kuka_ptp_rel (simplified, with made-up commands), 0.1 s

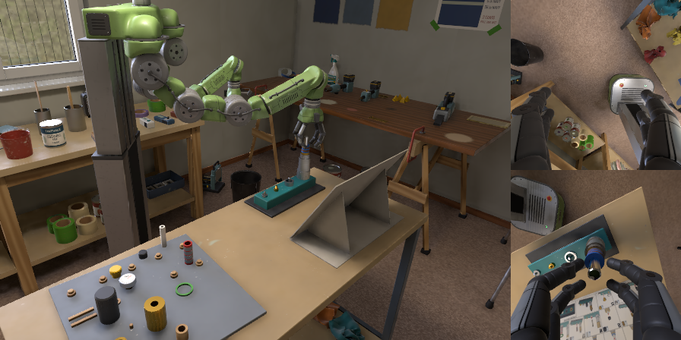R joints -13 43 26 47 113 156 109, 640 -63 211, 0 0 -100, 95 30 0, 32, tips 19 -24 146, 18 24 146, -18 24 147, -18 -24 147. L joints 38 -39 90 67 105 165 157, 345 402 167, 0 0 -100, 0 -100 0, 126, tips 18 74 147, 18 -74 147, -18 -74 147, -18 74 147. Torso joints 748. Base. Camera 358 -1406 751, 5 90 -44, 100 -4 2

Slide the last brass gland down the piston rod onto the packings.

R: PTP_REL {A1 0.30, A2 -0.13, A3 2.88, A4 -2.13, A5 -1.91, A6 2.10, A7 -2.22}
R: GRIP(35.7)
